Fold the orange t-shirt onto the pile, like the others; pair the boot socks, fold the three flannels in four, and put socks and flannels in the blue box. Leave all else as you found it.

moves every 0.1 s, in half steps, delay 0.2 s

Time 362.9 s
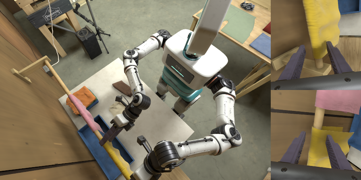C565 R460671264436553445540585535051e490657372 L492671226457582462562557553052e587648267

R493510490500498500495 L495510496500500500495
R495504496 L498506497
hold
hold
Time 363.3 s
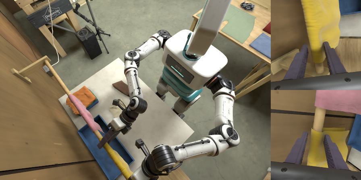C565 R456674261436553444540585535041e491657371 L490675224456582463562557553039e585650267

R502500499500500500495 L500498500500500500495
R500500500
R500500500500500500495 L500500500500500500495
L500500500
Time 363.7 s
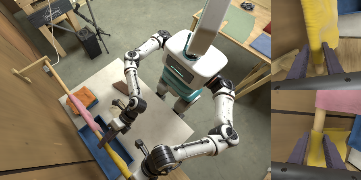C565 R456675261436553444540585535036e491657371 L489676224457582463562557553034e585650268

hold
R500500500500500500495 L500500500500500500495
hold
R500500500500500500495 L499500498500500500495
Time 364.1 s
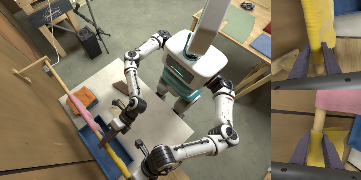C565 R456675261436553444540585535031e491657371 L489676224457582463562557553029e585650268

hold
L499498498498500501495
hold
R500500500500500500495
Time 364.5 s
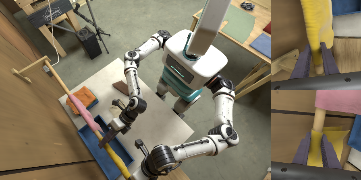C565 R456675261436553444540585535024e491657371 L489676224457582463563557553024e585650268

hold
hold
hold
hold
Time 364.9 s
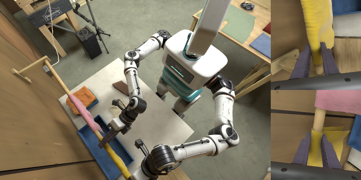C565 R456675261436553444540585535024e491657371 L489676224457582462562557553024e585650267

R501498502 L500498500
R502496503 L501494502
R506494505 L502492503
R508492507 L505488504
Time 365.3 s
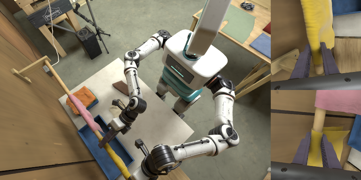C565 R456675261436553444540585535024e491657371 L489676224457582462562558553024e586650267

R509490508 L506486505
R512490509 L508484507
R513490510 L508484507
R512490509 L505486506
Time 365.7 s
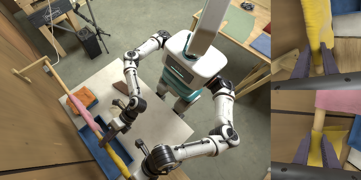C565 R456674261436553444540585535024e490657372 L490676224457582462562557553024e586650267

R510490507 L506484508
R510490507 L506484508
R512490509 L506486505
R510492507 L505488504
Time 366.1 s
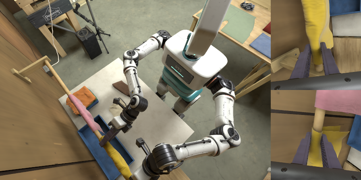C565 R457673262436553444540585535024e490656372 L491674225457582462562557553024e587649267

R509492506 L504488505
R509492506 L504490505
R509492506 L502490503498500501505
R509492506 L501494502498500501505
